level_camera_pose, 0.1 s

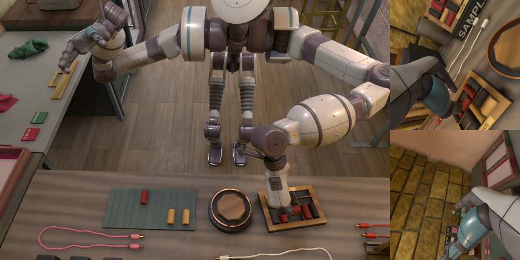R -369 526 724, 28 -15 -95, -89 32 -32, 119, tips 21 -14 152, 30 130 154, 6 130 155. L 255 876 385, 47 88 10, 7 -16 99, 13, tips 21 -34 154, 23 -82 155, 8 -54 92. Base. Camera 981, -3 78 62, 100 4 0
R408631431528485405411532468119t500500500i500500500m500500500 L564719346547588510507484599013t500500500i500500500m500500500 B500500500

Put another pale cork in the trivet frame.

R408632431 L555716346546589501524486596013m500499502
